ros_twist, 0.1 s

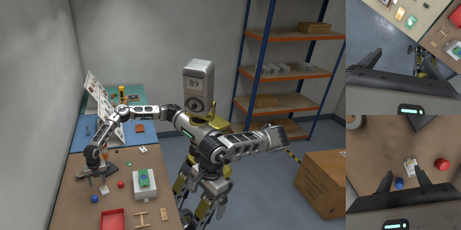R 554 -201 58, 0 0 -100, -98 17 0, 59. L 363 416 398, 0 0 -100, 0 -100 0, 110. Base. Camera 735 758 991, -50 -71 -49, -82 57 2

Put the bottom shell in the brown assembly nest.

right_twist: {linear: {x: -0.003, y: 0.017, z: -0.046}, angular: {x: 0.00, y: 0.00, z: 0.00}}
right_gripper: {position: 0.059}
left_twist: {linear: {x: 0.000, y: 0.000, z: 0.000}, angular: {x: 0.00, y: 0.00, z: 0.00}}
left_gripper: {position: 0.110}
cmd_vel: {linear: {x: 0.000, y: 0.000}, angular: {z: 0.00}}
